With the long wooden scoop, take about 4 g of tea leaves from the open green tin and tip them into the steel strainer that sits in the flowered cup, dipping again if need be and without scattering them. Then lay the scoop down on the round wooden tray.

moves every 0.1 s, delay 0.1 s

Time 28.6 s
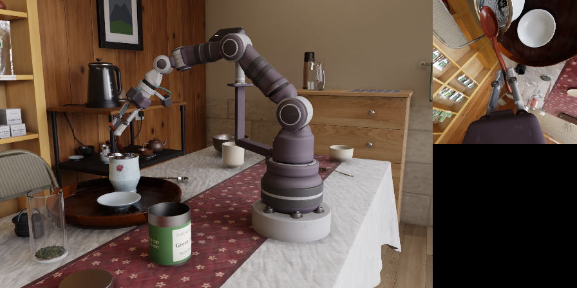C510 R439531483438578496573556460007e511486467

R500493499
R501488496500499500500
R502484491500497499500
R505481482499494497500
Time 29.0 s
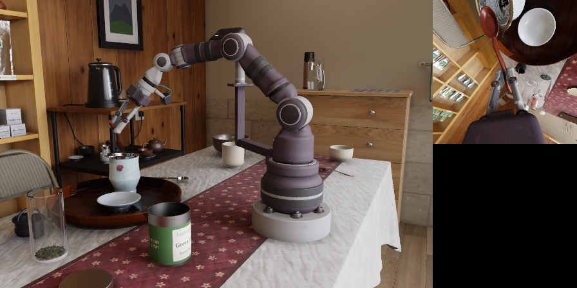C510 R439529482438578496573556460007e511485466

R508481472499491495500
R513484460498487492500
R518488449498484490500
R522492441498481489500
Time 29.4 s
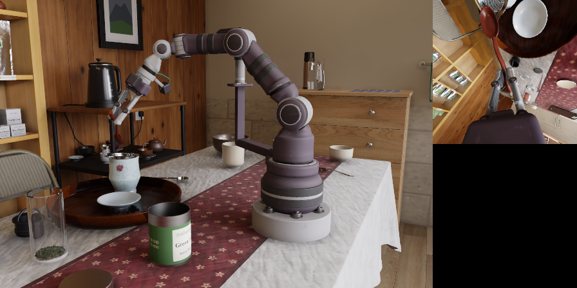C510 R442523474443581490579552467007e513483464

R526496436499479488500
R529499435500478487500
R532501435500477487500
R535502436501477487500
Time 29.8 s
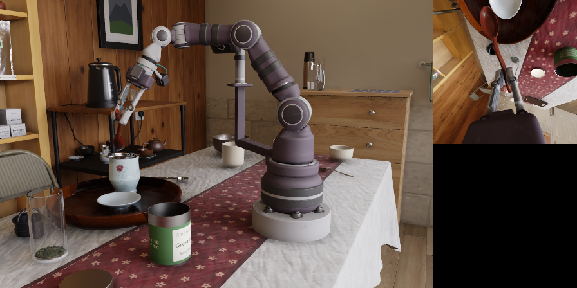C510 R450521454458588478591540486007e516479459

R538504437502477487500
R540506439503477486500
R542508441504476486500
R544510443505476487500
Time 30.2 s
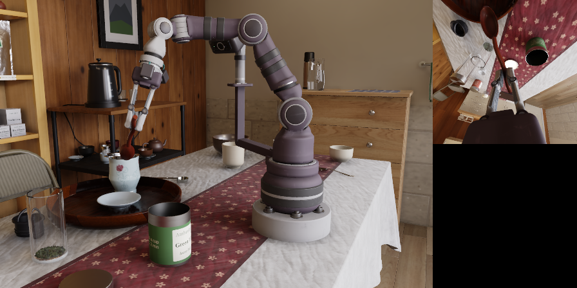C510 R463522432478593472596526511007e519478454

R546511445505476487500
R546513448506477488500
R546514452507477489500
R541513459507480490500
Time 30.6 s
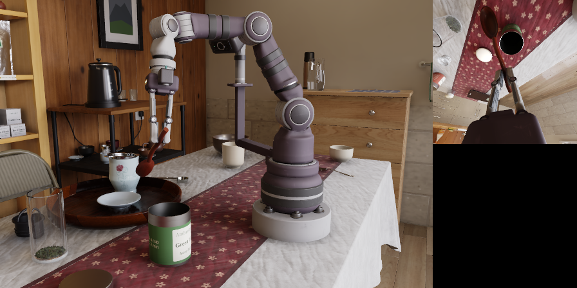C510 R478525414500597475592510539007e519478448

R536511466506483492500
R527509475504487494500
R519507482503491496500
R511504490502495497500
